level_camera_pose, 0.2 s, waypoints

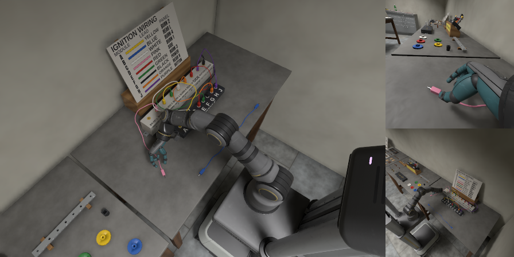R -138 967 407, 24 81 -54, -92 0 -40, 16, tips 13 19 104, 13 59 105, 5 36 62. Base. Camera 1873, 1 85 52, 100 -1 0
R466742352524581446408500460016t500500500i500500500m500500500 B500500500

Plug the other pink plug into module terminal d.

R466744350523582447408500460016
